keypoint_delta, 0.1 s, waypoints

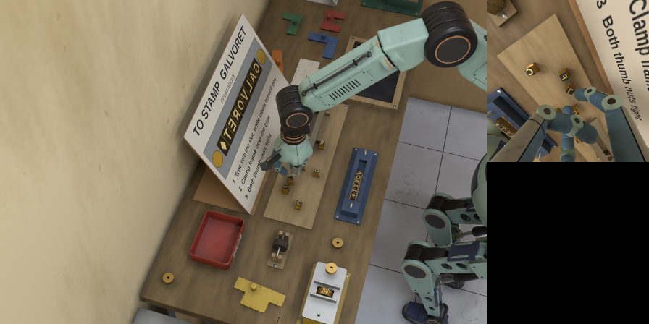R 94 1361 935, 2 100 0, -22 0 98, 29, tips 0 28 102, 17 10 147, -17 9 147. Base. Camera 1422, -2 81 58, 100 2 0

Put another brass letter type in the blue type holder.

R497505500498501495496501504t500500499i500500500m499500500
